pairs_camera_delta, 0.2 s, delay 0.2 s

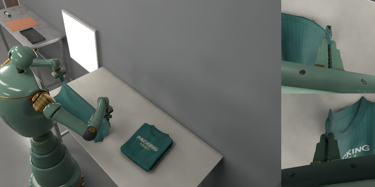R -256 202 1736, 4 67 74, -70 55 -46, 4. L -713 -118 2043, 3 66 75, 70 -55 45, 4. Base. Camera 1496, 5 -73 -68

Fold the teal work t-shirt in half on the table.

R: position x=+0 y=+0 z=+1 rotation rx=-0.2 ry=-0.1 rz=+0.1 grip=-2 | L: position x=+0 y=+0 z=+0 rotation rx=-0.1 ry=-0.1 rz=+0.2 grip=-4 | base forward=+0 left=+0 turn_left=+0.0
